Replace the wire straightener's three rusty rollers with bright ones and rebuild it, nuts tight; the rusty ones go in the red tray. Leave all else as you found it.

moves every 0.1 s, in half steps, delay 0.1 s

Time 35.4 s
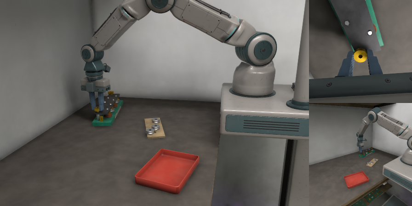C518 R441595530500600500597500474026e508487502

R498498499501380498500
R498498499501380498500
R498498499501380498500
R498498499501382498500
R498498499501382498500
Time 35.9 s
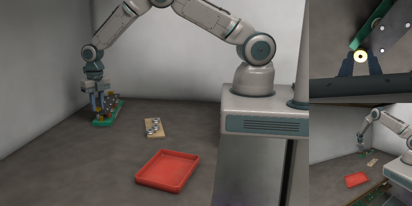C518 R441595530499600500570501571026e509484512

R498498499501380498500
R498498499501380498500
R498496499501380498500
R498496499503380499500
R498496499503380499500e504502527
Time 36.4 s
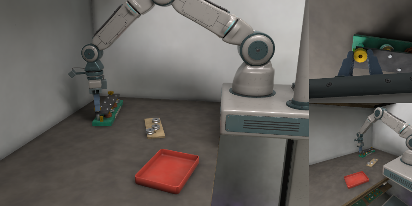C518 R441595530500600499474501597026e511483523

R498496499503380499500
R498496499503380499500
R498496499502382501500
R498496499500382500500
R498496499500380500500
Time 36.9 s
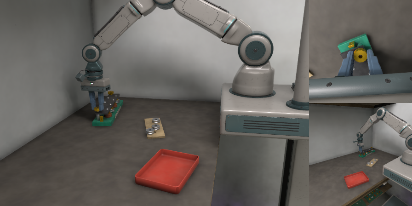C518 R441595530500600500403500526026e512484531

R498496499500380500500
R498496499500380500500
R499494497500380500500
R499494497500380500500
R498494499501388498500
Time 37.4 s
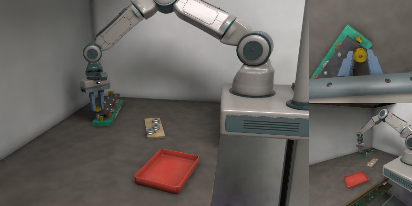C518 R441595530500600500430500429026e514487541

R498494499501428498500
R498494499500470500500
hold
hold
R498496499502502501513
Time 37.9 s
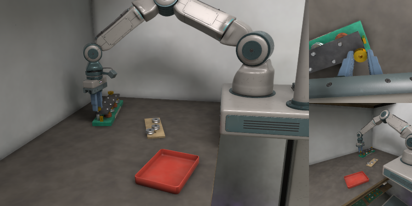C518 R441595530500600500466500406026e514490546

R498500499502510501500
R503502499500548500500
R502504501498590499500
R502500501500616500500
R501500498500620500500
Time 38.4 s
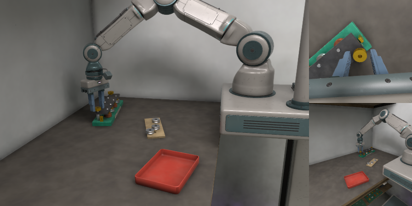C518 R440595530500600500431500427039e514488543

R501500498500620500500
R499500502500620500500
R501500503500620500500
R502500501500618500500
R500500500500618500500
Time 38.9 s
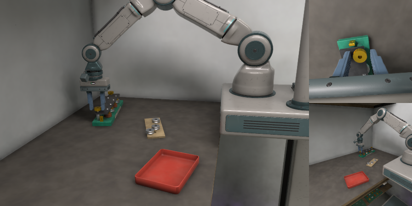C518 R440595530500600500403500524039e512485534

R501500498502620501500
R500500500502620501500
R501500498500620500500
R500500500499618502500
R500500500500618500500
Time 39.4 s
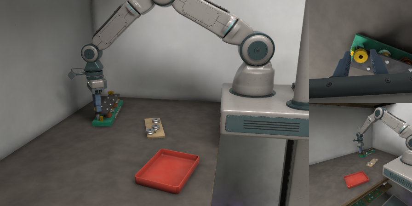C518 R440595530500600500472500596039e511483524

R500498500500620500500
R500500500500620500500
R500502500500620500500
R502500501500618500500
R500500500502618501500
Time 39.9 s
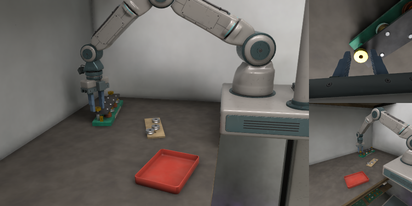C518 R440595530500600500569500572039e509484514

R502500501502620501500
R501500498500620500500
R500500500499620502500
R500500500502618501500
R500500500500618500500
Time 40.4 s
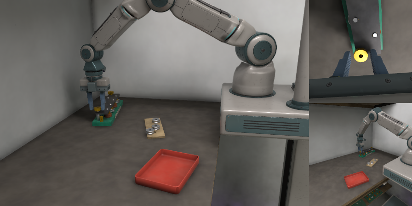C518 R440595530500600500597500476039e508486504

R500500500500620500500
R501500503502620501500
R502500501502620501500
R499500497501612503500
R500500500500572500500
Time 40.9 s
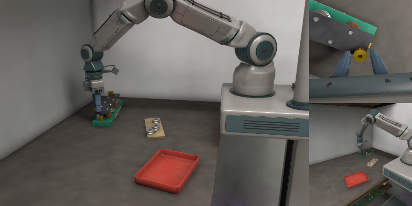C518 R440595530500600500528500404039e507490495

R500500500500530500500
hold
R500500500500500500461
R500500500
hold
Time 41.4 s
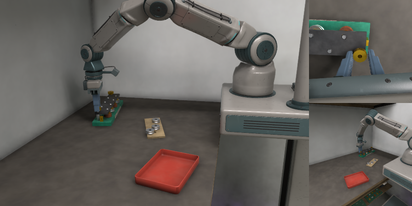C518 R440595530500600500506500400026e507492493

hold
R501500498500492500500
R501500498500452500500
R501500498498410499500e502488519
R500500500498386499500
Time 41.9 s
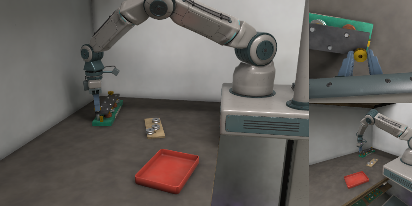C518 R440595530500600500527500404026e507491494

R500500500500380500500
R500500500498380499500
R500500500499380497500
R500498500501380498500
R500498500499380497500
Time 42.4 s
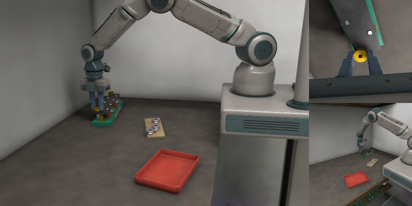C518 R440595530499600500597501474026e508487502

R500498500501380498500
R500498500501380498500
R498498499501380498500
R498498499501380498500
R498498499501382498500
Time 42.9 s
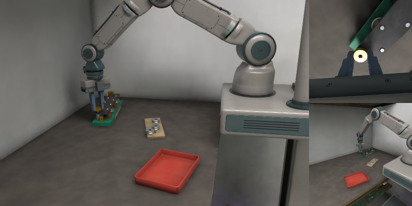C518 R441595530499600499570501571026e509483512

R498498499501382498500
R498498499501380498500
R498496499503380499500
R498496499503380499500
R498496499503380499500
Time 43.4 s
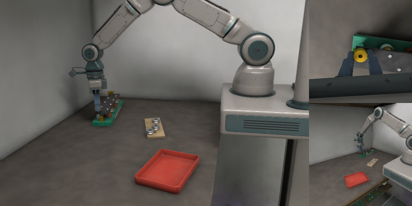C518 R441595530500600499474501597026e511483522

R498496499503380499500
R498496499503380499500
R498496499502380501500
R498496499502382501500
R498496499502382501500
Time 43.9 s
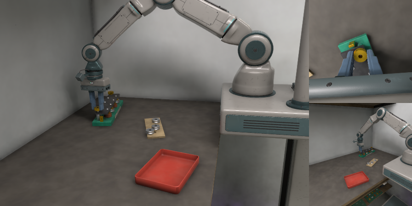C518 R441595530501600499403501525026e512484532

R498496499502380501500
R499494497502380501500
R499496497500380500500
R500500500498380499500
R500502500498388499500
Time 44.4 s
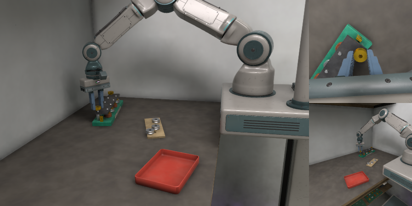C518 R441594530500600501430501429026e514487540

R501502498500428500500
R501500498500470500500
hold
hold
R500494500
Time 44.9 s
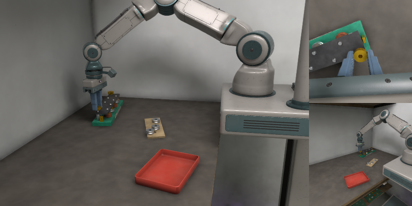C518 R441594530500600500466500406026e514489545

R503488499500506500500
R510478498500532500500
R521474495500560500500
R539478489500584500500
R556486483500596500500
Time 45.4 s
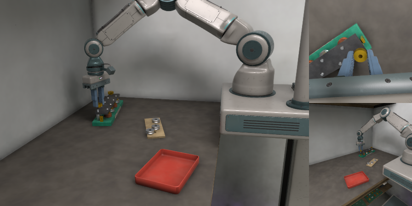C518 R443590529500600500441500419026e516485543

R568494481500602500500
R571498480500604500500
R573500479500604500500
R571500480500604500500
R565506482500604500500
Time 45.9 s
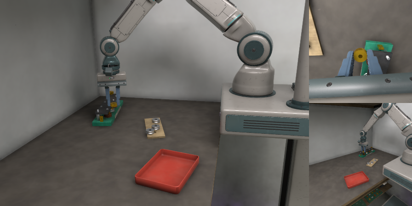C518 R460589524500600500400500495026e523471534

R556516483500604500500
R540532487500604500500
R527546491500604500500
R513560496498604499500
R504566500500602500500
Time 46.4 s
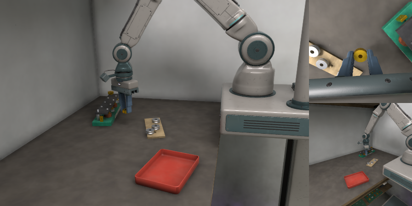C518 R471596521500600500436500576026e525466522

R502562501500588500500e463538463
R500550500500568500500
R500536500500540500500
R499524502
R500512500
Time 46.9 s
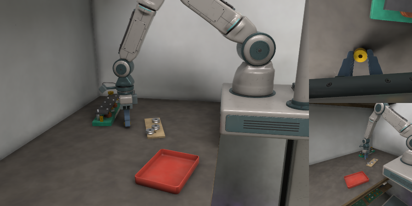C518 R472609521501600500490500599026e516474515

hold
hold
R500500500500500500514
hold
hold
hold
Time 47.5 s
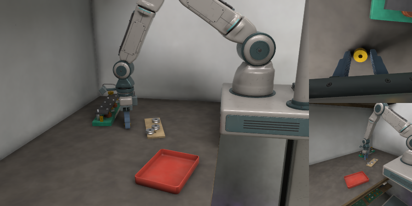C518 R471610521500600500490500600040e516475515

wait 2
R500484500
R500462500500506500500
R500432500500540500500
R500414504500578500500
R495414515500602500500
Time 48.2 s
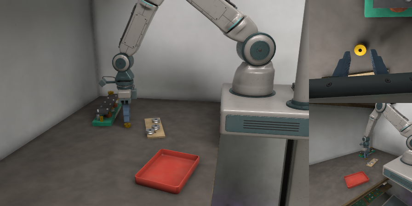C518 R471601521500600500507500600040e519471514

R489426530500608500500
R481450555500610500500
R474470574500610500500
R467488591500610500500
R464498598500610500500
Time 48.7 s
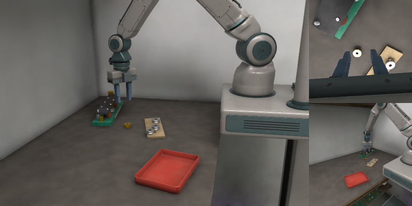C518 R467586533500600499585500552040e525465508

R464502603502610501500
R464500603502608501500
R464500603502608501500
R463500604500610500500
R464500603500610500500
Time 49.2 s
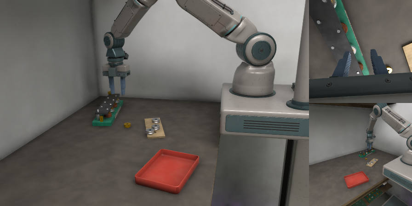C518 R458586559500600500591500460040e515476513

R464500603502610501500
R464500603502608501500
R464502603502608501500
R465506595502608501500
R470512581502602501500
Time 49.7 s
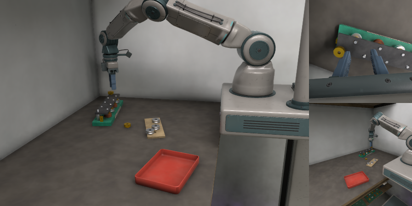C518 R449586585501600500520500402040e505494524

R479518554502578501500
R489522530501552503500
R495514509501526503500
hold
R500500500
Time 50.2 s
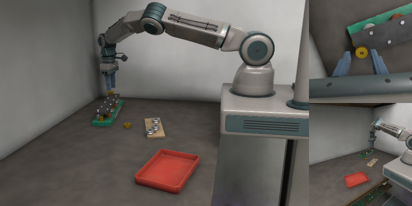C518 R445590595500600500469500405040e503506534

hold
R500500500500500500500
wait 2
R496508498
R492518498
R492528498
R496528500
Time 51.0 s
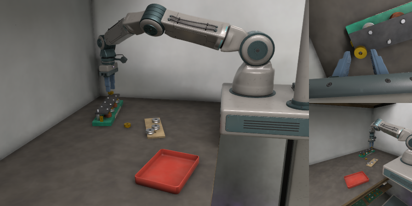C518 R444593595500600500469500405040e502508534

R500520500
hold
hold
R501498498500500500460
hold
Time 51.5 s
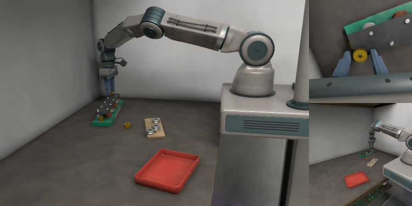C518 R444596595500600500469500405037e502510534

hold
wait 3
R500498500500454500500
R500498500500406500500e504492506
R500498500498382499500
R500498500498380499500
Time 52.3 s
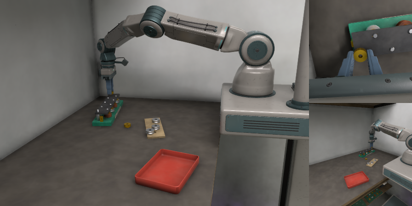C518 R444596595500600500499500400026e502509535

R500498500499380497500
R500498500499380497500
R500498500499380497500
R500498500499380497500
R499498502499380497500
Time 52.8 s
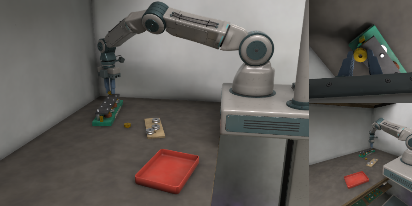C518 R444596594499600500586501449026e505505539

R499498502499380497500e509496518
R499498502499380497500
R499498502501380498500
R499498502502380496500
R497498501502380496500
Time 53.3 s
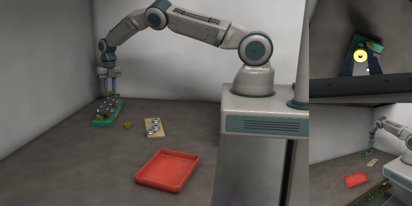C518 R444596594499600499587501549026e507503543

R497498501502380496500
R497498501502380496500
R497498501503380499500
R497498501503380499500
R497498501503380499500e507498513
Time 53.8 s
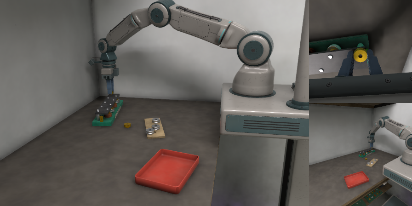C518 R444596595500600499502501600026e511501549

R497498501503380499500
R497498501503380499500
R498498499502380501500
R498498499502380501500
R498498499500380500500
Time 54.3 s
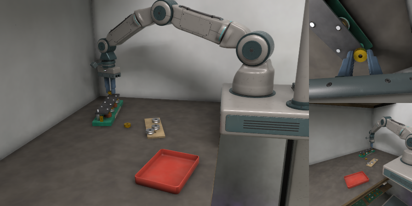C518 R444596595500600499414501551026e513501554

R498498499500380500500
R499498497500380500500
R499498497500380500500
R499498497500388500500
R501498498500428500500
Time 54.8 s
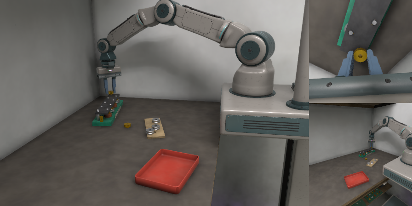C518 R444596595500600500413500451026e517501560

R501498498500470500500
hold
hold
R501498498500502500513
hold
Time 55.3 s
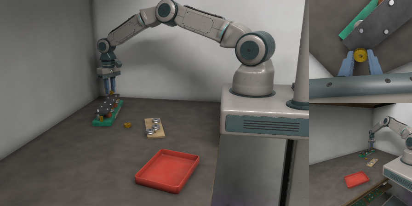C518 R444596595500600500433500425026e518502562

R500500500500508500500
R500502500500546500500
R500502500500590500500
R500500500502616501500
R500500500502620501500
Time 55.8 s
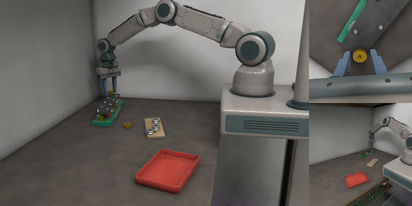C518 R444596594500600500414500449039e517501560

R500500500500620500500e483498471
R502500501500620500500
R500500500500620500500
R500498500502618501500
R500498500502618501500
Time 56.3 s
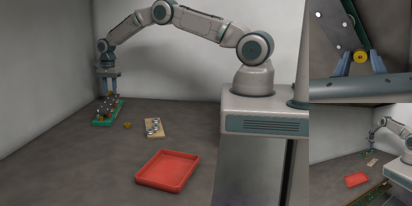C518 R444596594500600500413500549039e513501554

R500500500500620500500
R500502500500620500500
R502500501500620500500
R501498498502620501500
R500500500502620501500
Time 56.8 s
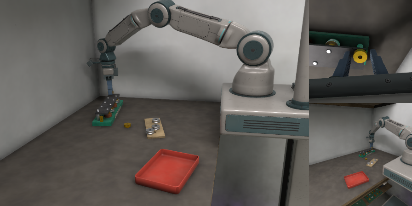C518 R444596595500600500499500600039e510502549

R500502500500618500500
R500500500499618502500
R500500500501620503500
R500498500502620501500e486510475
R501500498500620500500
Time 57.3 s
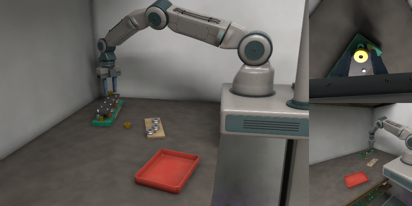C518 R444596595500600500586500551039e507503544

R500500500500620500500
R502500501500620500500
R500500500500618500500
R498500499502618501500
R500500500502620501500
